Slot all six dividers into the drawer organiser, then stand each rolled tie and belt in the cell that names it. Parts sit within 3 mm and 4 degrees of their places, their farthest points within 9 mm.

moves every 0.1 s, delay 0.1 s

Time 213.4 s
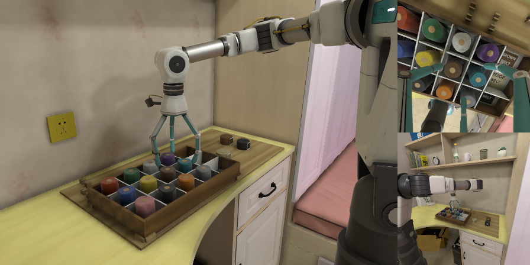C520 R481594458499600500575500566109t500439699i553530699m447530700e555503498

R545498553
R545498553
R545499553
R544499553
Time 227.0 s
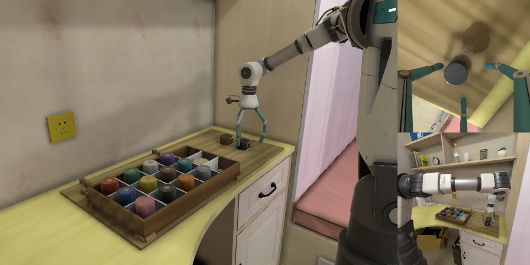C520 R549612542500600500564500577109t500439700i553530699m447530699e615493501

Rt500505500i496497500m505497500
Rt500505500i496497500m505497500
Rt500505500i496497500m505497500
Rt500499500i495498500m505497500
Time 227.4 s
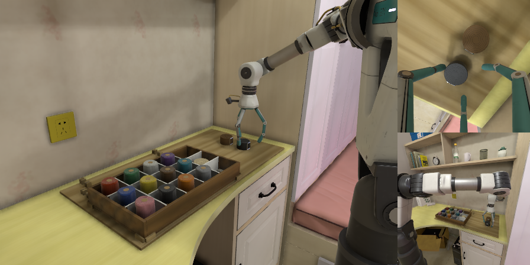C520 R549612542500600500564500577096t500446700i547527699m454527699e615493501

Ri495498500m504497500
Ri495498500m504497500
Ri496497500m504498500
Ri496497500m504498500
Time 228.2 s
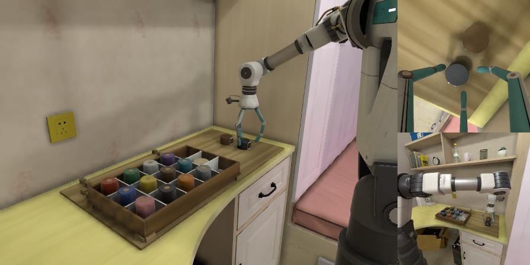C520 R549612542500600500564500577080t500445700i537521699m464521699e615493501

Ri496498500m504498500
Ri496498500m504498500
Ri496498500m504498500
Ri496497500m504497500
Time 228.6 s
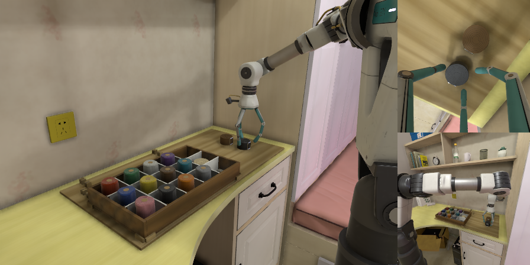C520 R549612542500600500564500577073t500445700i532519700m469518699e615493501

Ri496497500m504497500
Ri496497500m504497500
Ri495498500m504498500
Ri495498500m504498500
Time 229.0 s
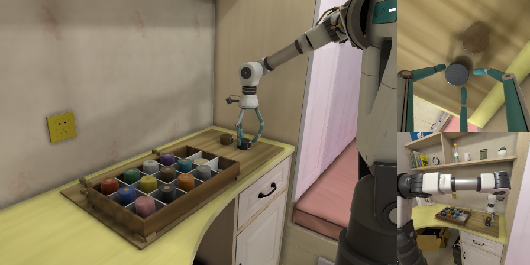C520 R549612542500600500564500577065t500445700i527515700m474515699e615493501

Ri495498500m504498500
Ri496497500m504498500
Ri496497500m504498500
Ri496497500m504498500
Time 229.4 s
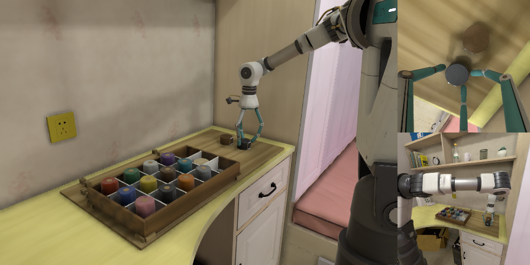C520 R549612542500600500564500577057t500445700i521512700m479512699e615493501

Ri495498500m504498500
Ri495498500m504498500
Ri499500500m504498500
Ri501500500m504497500
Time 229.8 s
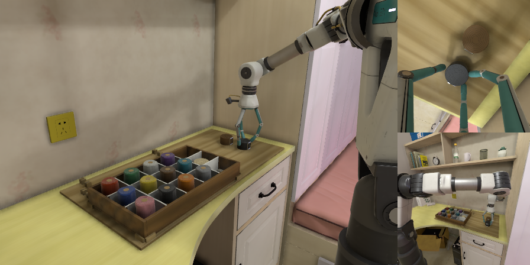C520 R549612542500600500564500577050t500445700i516510700m483510699e615493501

Rm504497500
Ri499499500m500499500
Rt500505500i493496498m505497498
Rt500510499i488493496m510494496
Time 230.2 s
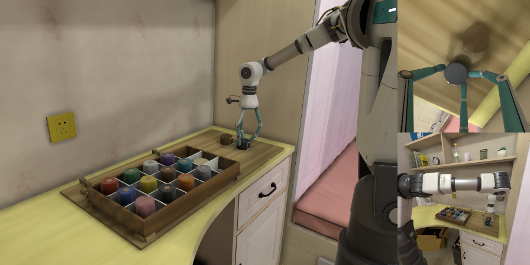C520 R549612542500600500564500577048t500444700i517510700m487508700e615493501

Rt500511499i488493495m511493495
Ri490493496
hold
hold
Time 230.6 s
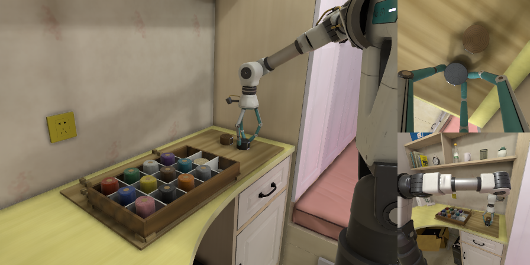C520 R549612542500600500564500577043t500447699i513508699m488507698e615493501

R500487498i491493497m509493497
R500475498
R501466498
R501466498
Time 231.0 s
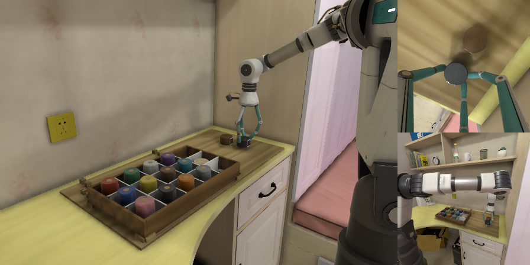C520 R549607542500600500564500577043t500447699i513508699m488507699e616492501

R501475499
hold
hold
hold
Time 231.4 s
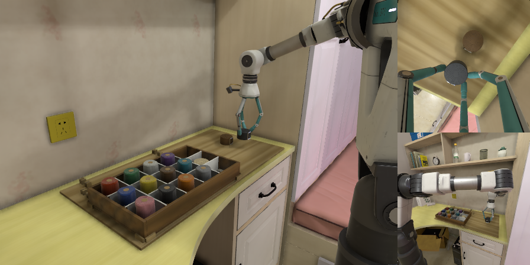C520 R549600542500600500564500577043t500446699i513508699m488507699e620490500

R500498498
hold
R499492496
R498481492
R493474480
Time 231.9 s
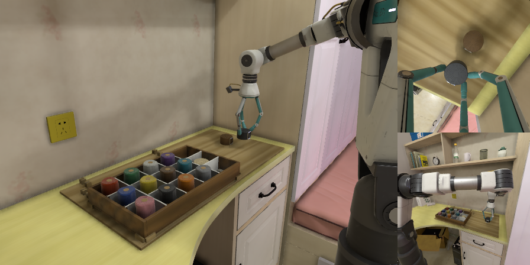C520 R548599542500600500564500577043t500447699i513508699m488507699e620490500

R486475463i492492496m508492496
R478483448
R475491440
R474496438
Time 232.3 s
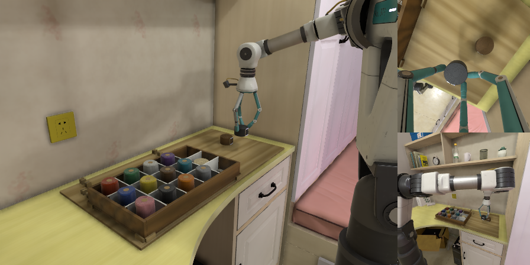C520 R543592530500600500564500577043t500446699i513508699m488507699e622488499

R475498437
R474498437
R474498437
R474498438
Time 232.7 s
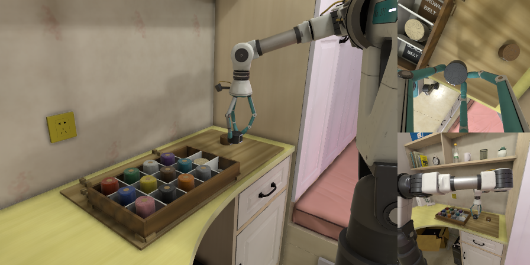C520 R534592509500600501564500577043t500446699i513508699m488507699e619489500

R475499437
R475498437
R475499437
R477506444
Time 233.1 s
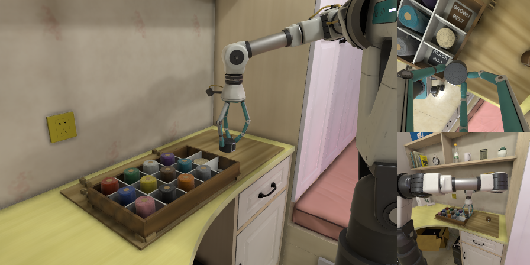C520 R525592488500600500564500577043t500446699i513508699m488507699e611493503

R482518456
R489529471e475512503
R495534485
R498531494i493493497m507493497
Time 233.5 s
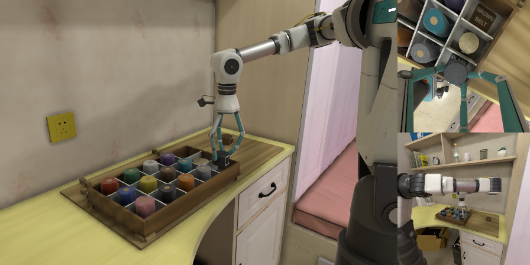C520 R519599474500600500564500577043t500446699i513508699m488507699e599499504

R501527498
R501521499
R501513499
R501507499t500505500i496496499m504496499
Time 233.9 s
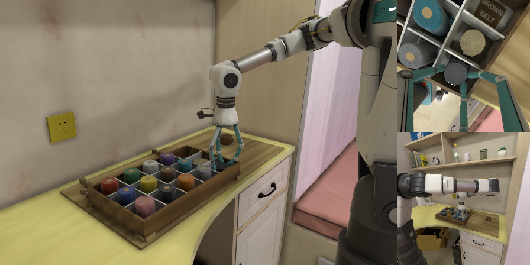C520 R519608474500600500564500577043t500446699i513507699m488507699e595501504

Rt500501500i500500501m500500501
Rt500499500i501500500m499500500
Rt500499500i502501499m498501499
Rt500498500i502501499
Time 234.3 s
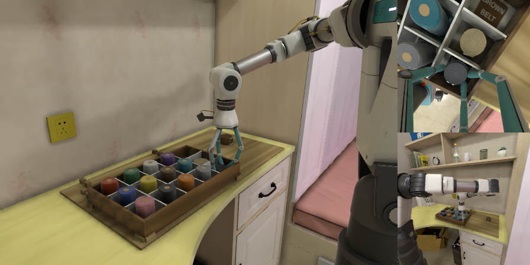C520 R519609473500600500564500577045t500444699i514508699m488507699e595502504

Rt500499500m498501500
R501493499t500498500i504502501m496502501
R501481499i505502501m495502501
R500470499m495502501
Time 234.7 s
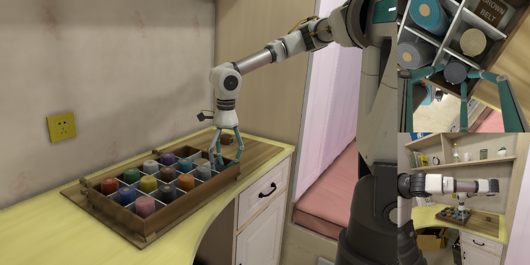C520 R519609473500600500564500577049t500442699i516509699m486508699e595502504

R500462499t500501500i505503500m495503500
R501466498t500503500i509505500m491505500
R501478498t500504500i513508500m487507500
R501490499t500504500i512507500m486508500
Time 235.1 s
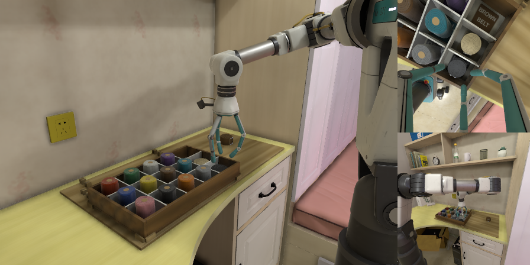C520 R519598473500600500564500577061t500443699i524513699m477513699e598499504

Rt500504500
Rt500504500
Rt500505500
Rt500505501i501501501
